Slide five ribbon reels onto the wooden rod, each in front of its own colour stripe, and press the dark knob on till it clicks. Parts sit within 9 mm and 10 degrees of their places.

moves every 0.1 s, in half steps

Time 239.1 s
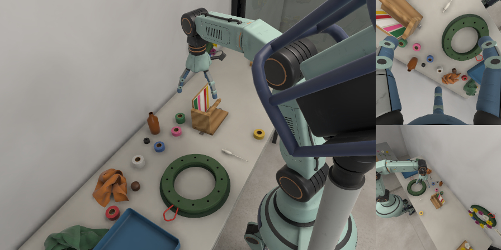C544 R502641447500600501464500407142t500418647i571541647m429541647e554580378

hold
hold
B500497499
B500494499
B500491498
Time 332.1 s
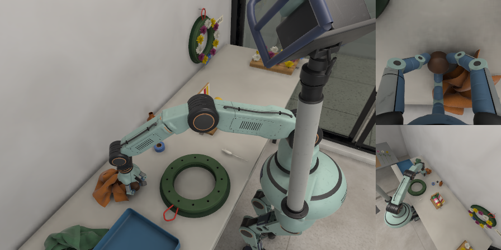C544 R421733398497600508408500461033t500476646i521512646m478513646e502637402

R500498500i462478469
R500486500i463478470
R504472501m538477470
R519450507499500501500
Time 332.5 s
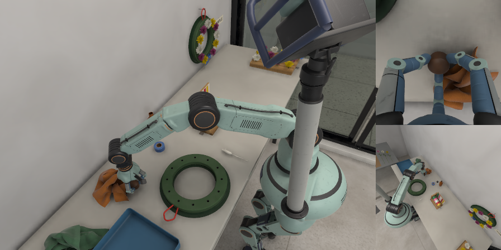C544 R422729399497600508408500461032t500477645i520512645m479513645e503634402

R536434515494500503500
R558432526485504505500
R577442535476506508500
R584452540470508508500
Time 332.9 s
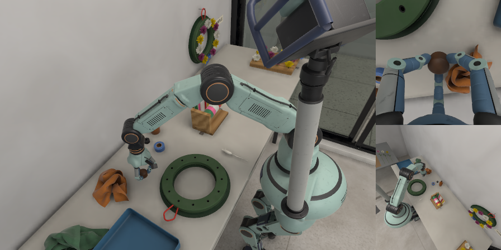C544 R436716404492600495407490465032t500477645i520512645m479513645e514613409

R584458540466510509500
R584460540463510509500
R587462539463510509500
R586468541466508509500
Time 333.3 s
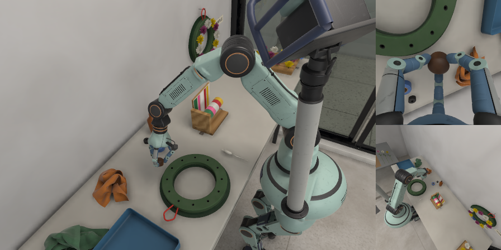C544 R455707412482594470406475477032t500477645i520512645m479513645e532597420

R583470541466508509500
R587472542463510509500
R588476544463510509500
R589480546463508509500t500532481m537476470
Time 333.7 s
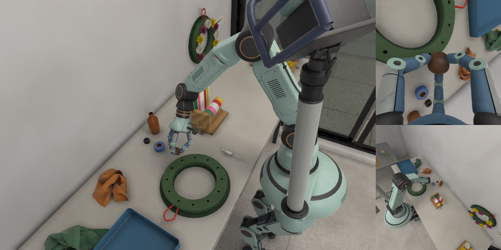C544 R474701421472581448407463492032t500477645i520512645m479513645e546589428

R586484547465508511500
R586490549465508511500
R586494549466508509500
R584500551466508509500
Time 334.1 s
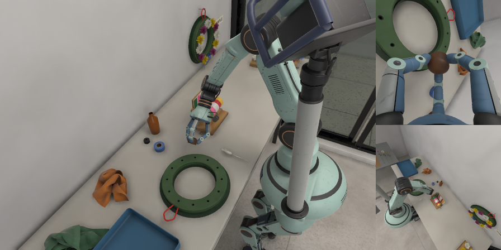C544 R493698431462562432411455509032t500476645i520512645m479513645e552588437

R586504552463508509500
R584512554463508509500
R584518556465508511500
R580524558466508509500
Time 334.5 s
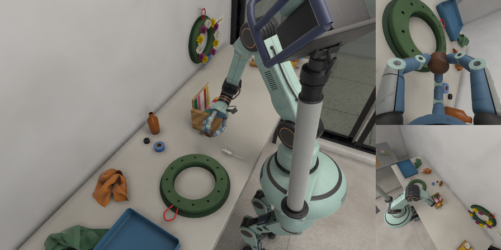C544 R511700443452539422417452528032t500476645i520512645m479513645e555596455

R577532558466506509500
R573540560465506511500
R570544560466506509500
R565548557473506508500
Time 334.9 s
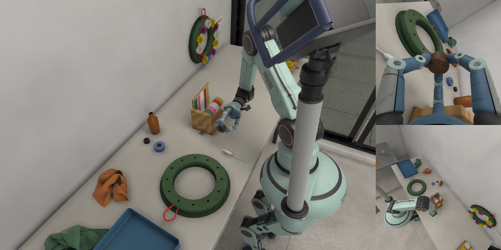C544 R527708456445514418423455545032t500476645i520512645m479513645e562614478

R556548551482504505500
R539538537490500502500
R522524524
R509512508
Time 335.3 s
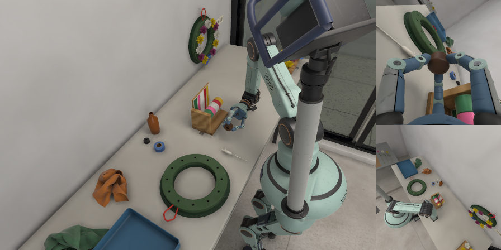C544 R534714464443508418424457548032t500476645i520512645m479513645e568627488

hold
R500500500i464477471m537475469
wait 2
B500498500
B500494500
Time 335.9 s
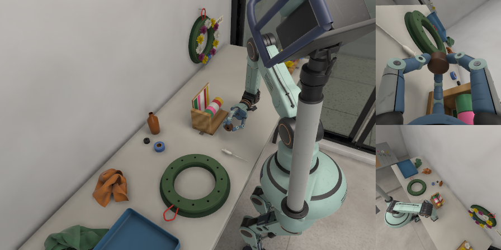C544 R534714464444508418424457548032t500476645i520512645m478512645e568627489

B500489500
B500484500
B500481500
B500477500
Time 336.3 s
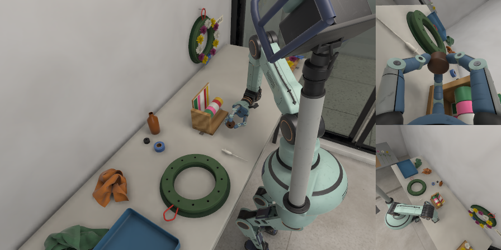C544 R537714468444508418424457548032t500476645i520512645m478512645e571627494

B499474500
B499471500
B500468500
B500467500
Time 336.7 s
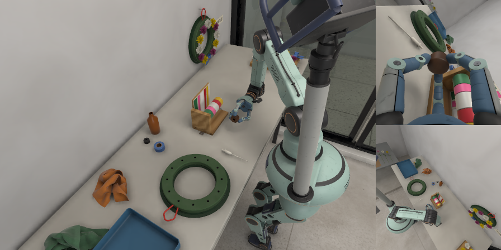C544 R544714478444508418424457548032t500476645i520512645m478512645e578627505

B500465500
B500464499
B499462499
B499462500
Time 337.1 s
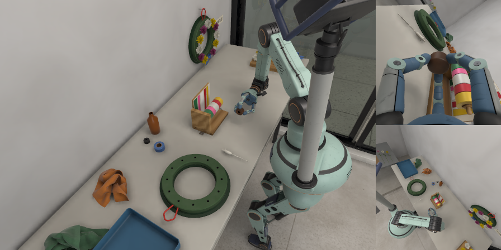C544 R553714494444508418424457548032t500476645i520512645m478512645e587627518

B500464500
B500465500
B500466500
B500467500
